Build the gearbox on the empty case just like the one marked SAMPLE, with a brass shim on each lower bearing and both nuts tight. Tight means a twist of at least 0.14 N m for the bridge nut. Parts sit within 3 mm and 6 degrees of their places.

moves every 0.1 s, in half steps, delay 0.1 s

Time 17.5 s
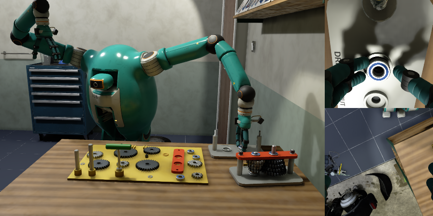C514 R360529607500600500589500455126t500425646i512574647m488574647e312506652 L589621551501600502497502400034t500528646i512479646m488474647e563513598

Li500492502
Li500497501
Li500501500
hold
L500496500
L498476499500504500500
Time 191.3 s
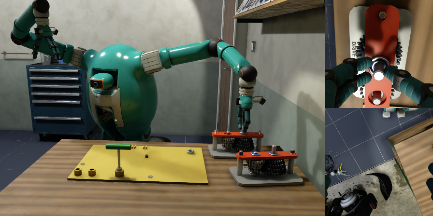C514 R360529607500600500589500455126t500425646i512574647m488574647e312506652 L590600551501600500497500400015t500516645i512484646m488483646e568517618

hold
hold
L500504500
L500510500
L500512500
L500512500
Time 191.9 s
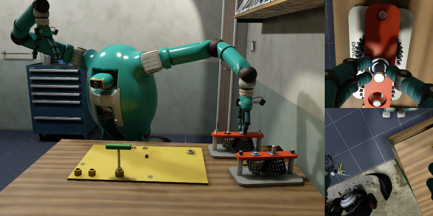C514 R360529607500600500589500455126t500425646i512574647m488574647e312506652 L590601552501600500497500400017t500518646i512483647m488483647e568518618

L500510500
hold
hold
hold
L497476501
L491448501
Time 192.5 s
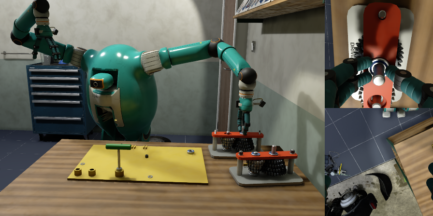C514 R360529607500600500589500455126t500425646i512574647m488574647e312506652 L590602551501600500497500400016t500517646i512483647m488483647e568518617

L470432499
L444430494t500504500i500496500m500496500
L419454493t500511500i500489500m500489500
L402486492i500490500
L394512489e500500494
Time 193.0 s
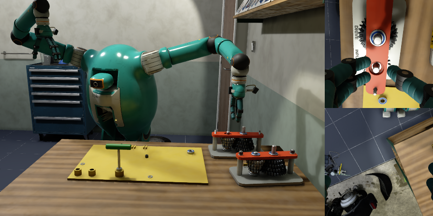C514 R360529607500600500589500455126t500425646i512574647m488574647e312506652 L578587551501600500497500400025t500522646i512479647m488480647e567513622

L395526487501502503500
L399536489
L401544489504500502500
L404554491502500501500
L413562490e493506443
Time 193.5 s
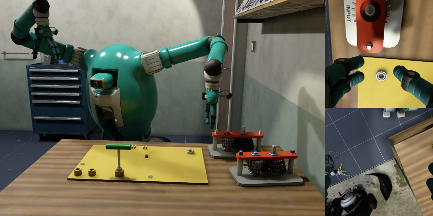C514 R360529607500600500589500455126t500425646i512574647m488574647e312506652 L550595548500600502496502400038t500528646i512473647m488473647e566512615

L430574493e491510438
L447584493e486508434
L469574496
L486556498500502500500
L496530500
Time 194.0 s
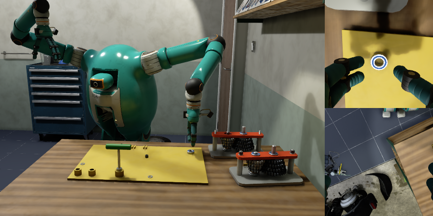C514 R360530607500600501589500455126t500425646i512574647m488574647e312506652 L533614546500600502496502400038t500528646i512473647m488473647e563514599

hold
hold
hold
L501512498
L499524497
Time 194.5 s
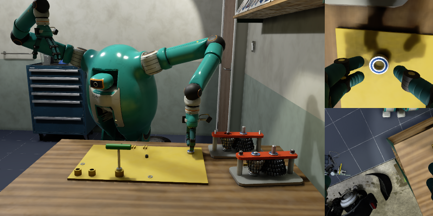C514 R360529607500600500589500455126t500425646i512574647m488574647e312506652 L533618547500600502496502400038t500528646i512473647m488473647e562514596

L500526500
L500520500
L500510500
L500504500
hold
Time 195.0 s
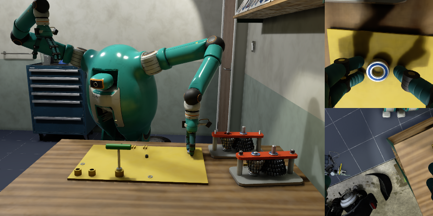C514 R360529607500600500589500455126t500425646i512574647m488574647e312506652 L532623546500600502496502400038t500528646i512473647m488473647e561515592

Lt500495500i500505500m500505500
hold
Lt500495500i500505500m500505500
Lt500494500i500505500m500505500
Li500505500m500505500
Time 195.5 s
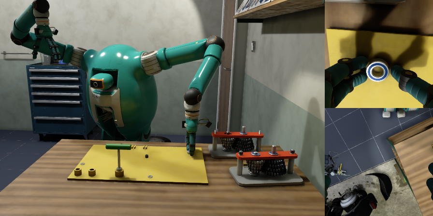C514 R360529607500600500589500455126t500425646i512574647m488574647e312506652 L532623546500600502496502400029t500524646i512478647m488477647e561515592

Lt500494500i500505500m500505500
Lt500500499i500505500m500500499
Lt500496498i500502499m500503499
Lt500492497i500503498m500506498
Lm500505499
Lt500494499i500502499m500504499
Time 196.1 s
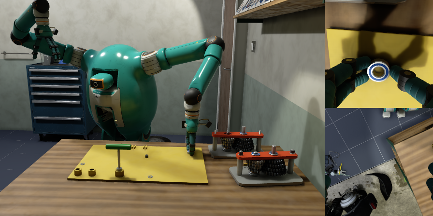C514 R360529607500600500589500455126t500425646i512574647m488574647e312506652 L532623546500600502496502400025t500522645i512481646m488479647e561515592

hold
Lm500505499
Lt500494498i500503499
Lt500493498i500504499m500506498
L500496500
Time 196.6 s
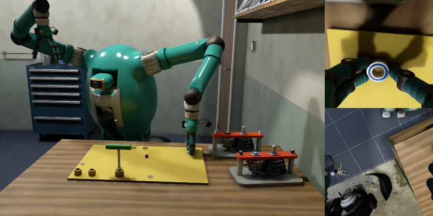C514 R360529607500600500589500455126t500425646i512574647m488574647e312506652 L533623546500600502496502400024t500522646i512481646m488479647e561515592

L500488500
L500472500t500494498i500503499
L502450501t500495499i500502500m500505499
L511430500
L524418504500498500500e519496564
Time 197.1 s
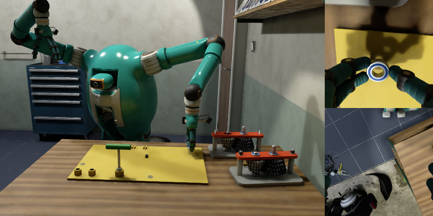C514 R360529607500600500589500455126t500425646i512574647m488574647e312506652 L533617546500600502496502400024t500522645i512481646m488479647e562514597

L544418509i500503499
L562428513501498503500t500494498i500504499m500506498
L577444512t500493498
L587460514m500507498
L591476516t500494498m500506498e505504541
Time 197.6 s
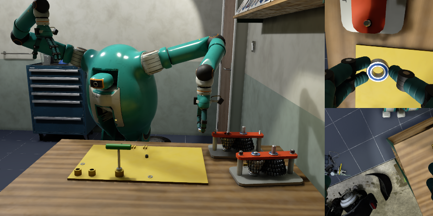C514 R360529607500600500589500455126t500425646i512574647m488574647e312506652 L546597548499600502497502400024t500521646i512481647m488479647e566513614

L593490517t500495499i500503499m500505499e503508529
L577506512501498498500e502506516
L549524507
L521526502t500494498
L506514500t500495498i500502499
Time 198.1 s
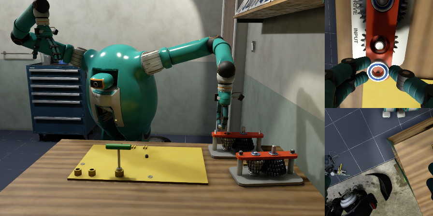C514 R360529607500600500589500455126t500425646i512574647m488574647e312506652 L567596552499600502498502400024t500522646i512481647m488479647e567514621

hold
hold
Li500503499
L509502499
L524502499
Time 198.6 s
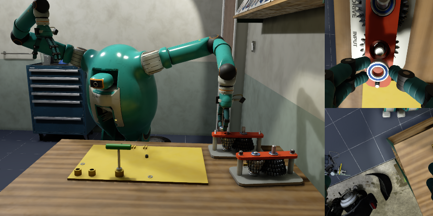C514 R360529607500600500589500455126t500425646i512574647m488574647e312506652 L568598552500600502498502400024t500521646i512481646m488479647e567514620

L529506499
L522512498
L512514498
L504514500
L498512499
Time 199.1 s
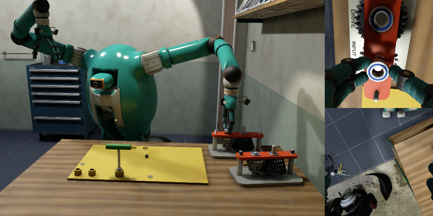C514 R360529607500600500589500455126t500425646i512574647m488574647e312506652 L573601552500600502498502400024t500521646i512481646m488479647e567514619

L497510501
L499508502t500498499i500501500m500503499
Lt500500501i500500501m500501500
Lt500501500i500498500m500498500
Lt500502500i500497500m500497500
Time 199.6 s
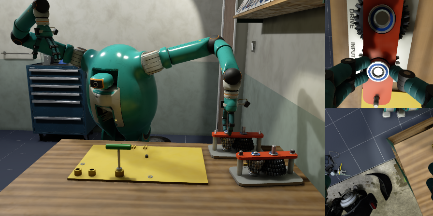C514 R360529607500600500589500455126t500425646i512574647m488574647e312506652 L573603552500600502498502400025t500522646i512481647m488479647e567514618

L500502500t500503499i500496499m500495500
Lt500504500i500496500m500495501
Lt500503500m500494501
Li500498500
L500494500i500498500m500497500
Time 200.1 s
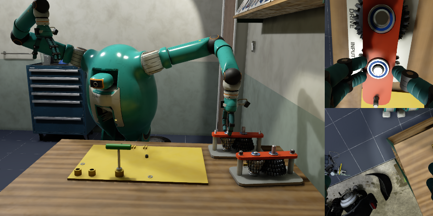C514 R360529607500600500589500455126t500425646i512574647m488574647e312506652 L573603552500600502498502400034t500527646i512476646m488475647e567514618

L500484500m500500499
L500482500e503504510
L500488500m500501500
L500496500m500501500
hold
